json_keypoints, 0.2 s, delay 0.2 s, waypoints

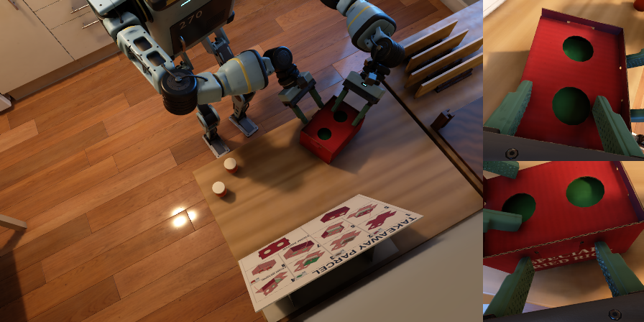R 586 67 74, 70 11 -70, 15 -99 0, 67. L 665 126 94, 12 -75 -65, -99 -15 0, 67. Base. Camera 963 -375 1038, -37 16 -91, 61 79 -11
{"right": {"points": [502.1, 53.6, 158.8, 579.6, 109.9, 74.4, 592.8, 23.9, 74.0]}, "left": {"points": [651.2, 216.0, 172.4, 622.2, 119.5, 94.2, 707.9, 132.5, 94.4]}, "base": [0.0, 0.0, 0.000]}

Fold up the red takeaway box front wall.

{"right": {"points": [498.1, 53.4, 164.4, 575.8, 109.6, 80.1, 588.8, 23.6, 79.7]}, "left": {"points": [651.9, 215.7, 177.9, 622.2, 119.4, 99.5, 707.9, 132.4, 99.1]}, "base": [0.8, -0.1, 0.000]}
